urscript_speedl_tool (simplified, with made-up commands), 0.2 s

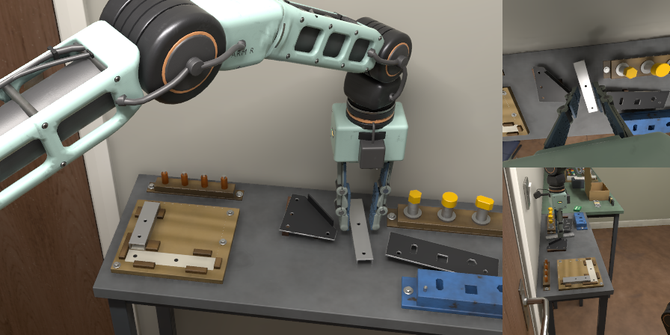R 147 792 845, 0 100 0, 100 0 1, 32. Camera 829, -1 64 77, 100 2 0

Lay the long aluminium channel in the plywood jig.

speedl(in_tool([0.000, 0.001, 0.038, 0.00, 0.00, 0.00]), a=5)
rq_move(196)
